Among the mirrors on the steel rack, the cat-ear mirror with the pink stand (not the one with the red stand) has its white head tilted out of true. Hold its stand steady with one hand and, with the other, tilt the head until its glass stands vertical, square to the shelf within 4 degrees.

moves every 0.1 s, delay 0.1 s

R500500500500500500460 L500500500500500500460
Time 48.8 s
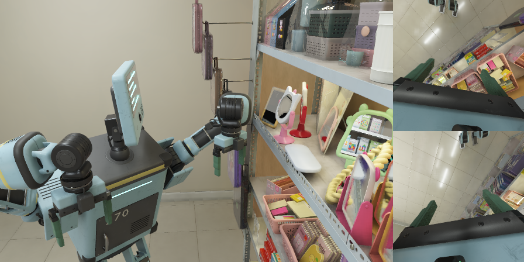C521 R426626403500600499576500565110e352592407 L523626483500600499575501566110e535601554

R498502501501501500460 L496499495500500502460
R495504503502502499460 L490497488500499504464
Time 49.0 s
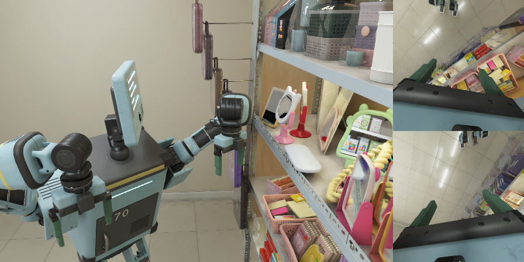C521 R426626403500600500576500565102e352592407 L523626483499600499575501566093e535601554

R489508507505505498460 L479495475500498509500
R482512511508508498469 L466492462499498514500e493491466
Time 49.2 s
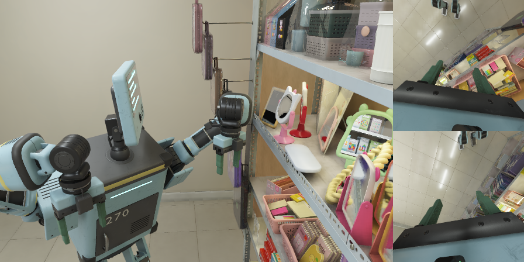C521 R425627405501600502577498563074e351593407 L520625480495600499574504567065e535600551

R478516513509510498500 L457489454500497518500e490490458
R477517515510510497500 L452485453500497521500e488492455
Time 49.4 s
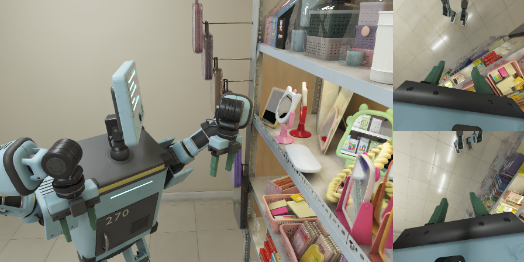C521 R420630407503600508581493558050e346595406 L512623471483599499572513568064e533598544

R478517516511510497500 L451481456500497523500e488497457
R479518515511510497500 L452478462501498523500e489502460
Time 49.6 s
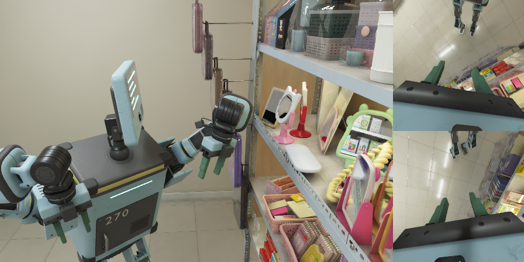C521 R415634410506599515585487551050e340600406 L502619461468595499568524570064e530596534

R480517515511510496500 L455474469502499524500e490503464
R480517515511510496500 L458472475503500524500e491505468
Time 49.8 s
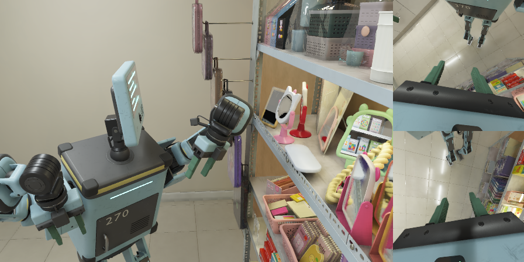C521 R411638414510597522588481543050e333606405 L491614453452588500562534571064e528596525

R481518514512509496500 L462472480504501524500e491507471
R483518514512509496500 L466471485505502524500
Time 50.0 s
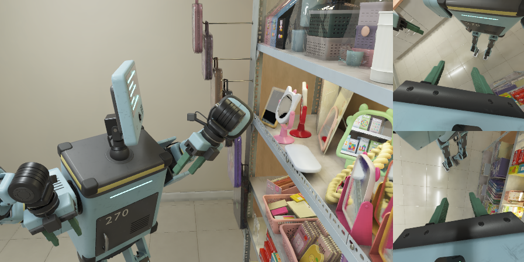C521 R406643418517594531591473532050e324617404 L481606447434575503553545572064e524598515

R485518513512508496500 L470469489506503523500
R486518513511508495500 L473467494506504523500
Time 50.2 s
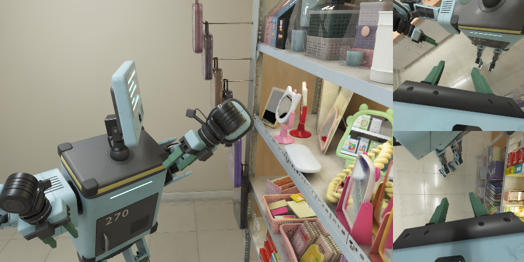C521 R403646420520591537592469526050e322622404 L475601445424565506548549573064e524599512

R488519513512507495500 L476467498507505523500
R490518512512507495500 L480467501508506522500
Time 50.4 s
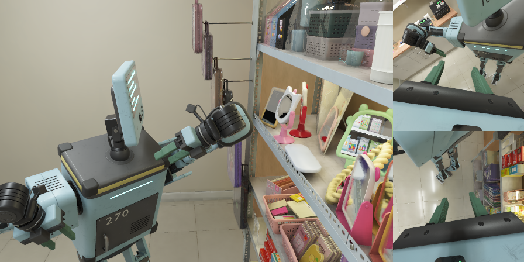C521 R400650423526587543591464517050e317633404 L470594444415551512542553574064e522601506

R493518511513506495500 L485467503509507521500e493507484
R495519511513506494500 L488466505509508521500
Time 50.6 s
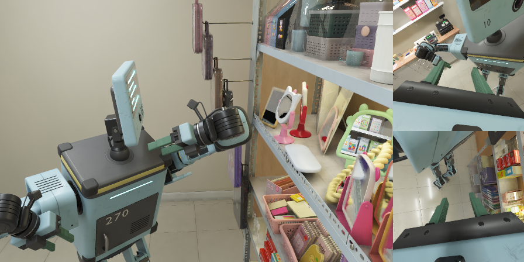C521 R398655426533579551590457507050e313650405 L465585445408532521536555575064e520604501

R497519510513505494500 L492466508509510521500
R500518509513505495500 L495467511509511520500
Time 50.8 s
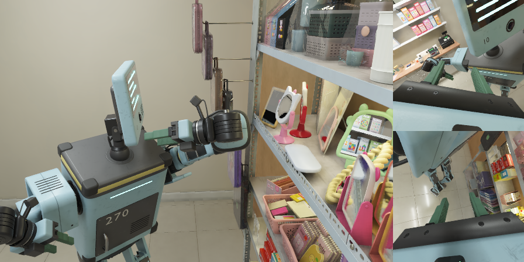C521 R397658428538574555589454501050e312656407 L464579446406520527534555576064e519605499

R503517509513504495500 L499468513509513518500
R506517509513503494500 L503468514510514517500
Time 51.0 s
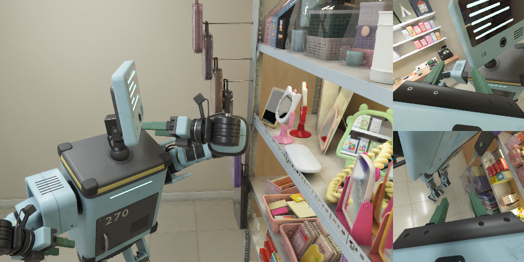C521 R398662429543567561587451493050e312666410 L463572448407504536533555577064e518607496

R509516508513503494500 L505469515510515517500
R512515506513503494500 L507470517509516516500e496507492
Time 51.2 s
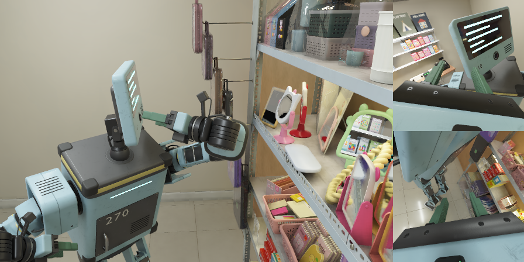C521 R399666431547558566584447486050e311674413 L464565451412490546534553578064e517609493

R516513506514502495500 L509472519508517515500e496505492
R519511506514501495500e500504503 L510473520508518514500e497506493
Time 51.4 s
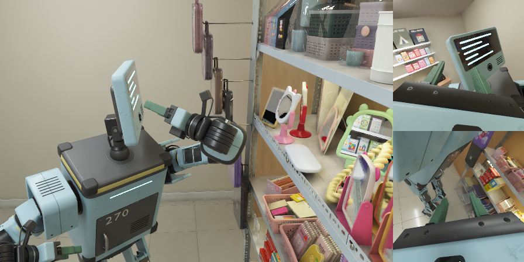C521 R402669433551549571581446479050e311679416 L466559455420477555538552576064e516611491

R522507505514500496500 L512475521507519513500e497507492
R524503505514499496500 L513475523506520512500e498505496
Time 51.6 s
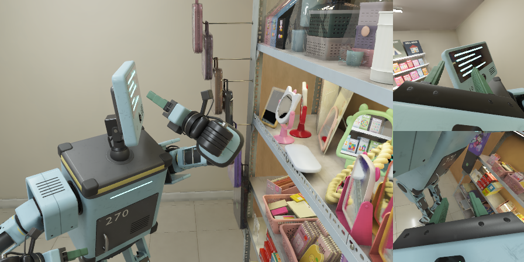C521 R407671434552539576580446473050e311681417 L468553460431466564543552574064e515613489

R525500504514499497500 L516480523506521511500
R526496503513500498500 L517480524505522510500
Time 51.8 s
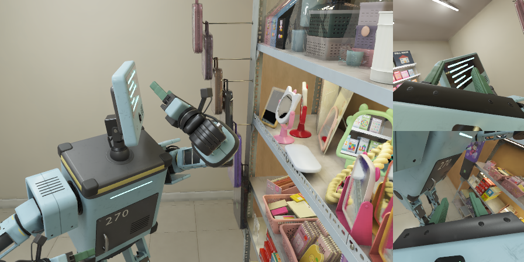C521 R412671435552529580579447468050e312678414 L471548465445458572549553569064e515614488

R525493502511500499500 L518483525504522509500
R523489502510500500500 L519485526503523508500
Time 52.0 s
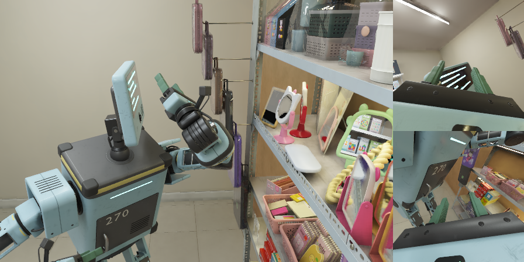C521 R417670436552521583578449464050e314675410 L475544470461452578557554562064e514615487

R525484501510500502500e526517484 L521487527501523507500e501504499
R528481502511499503500e537532485 L523489526501523507500e502503500
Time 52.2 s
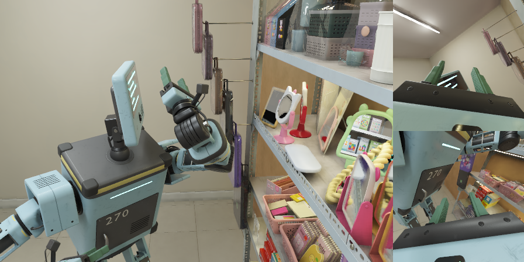C521 R422667436552515584579453460050e318674406 L479541476478449583563557552064e515617487

R532479502510497503500e546531483 L526492526500523506500
R535477502509497504500e550522481 L527495527499523505500e502513495
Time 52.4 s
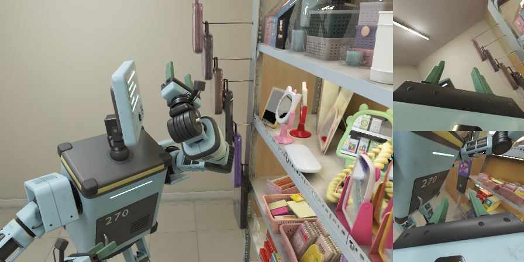C521 R428663437550509586580458458050e326681402 L484539481495448585569560541064e515617487

R537476501509497505500 L529497528498524504500e501516493
R537477501508497505500 L531500527498524504500e503515495
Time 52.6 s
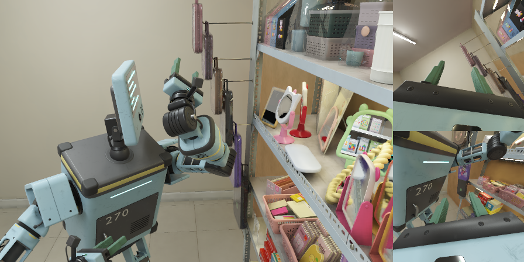C521 R436658437548505588583464457050e337686398 L490538488511449585573563528064e516619486

R536476501507496505500 L532502528496523504500e505509500
R536477502507496506500 L534505527495523503500e507509502
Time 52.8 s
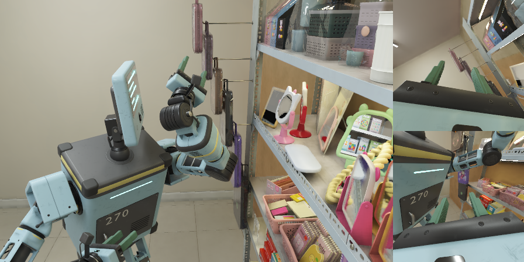C521 R444653437545502589585469458050e349688394 L497538493528451583575565513064e516623485

R537476502507497506500 L535507527494523502500e508509503
R537478502507497506500 L537511525493523502500e508512502
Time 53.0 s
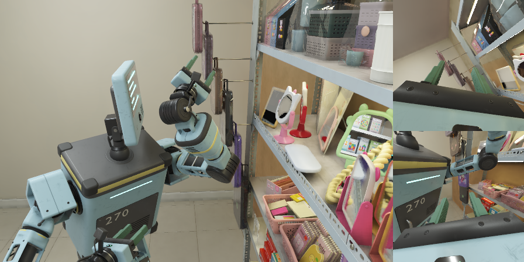C521 R452648438542499591588476459050e360688391 L505539499543455578574567497064e518624486

R537477502506496506500 L537513525491522501500e503516497
R537478502506496506500 L539518523490522501500e500522493
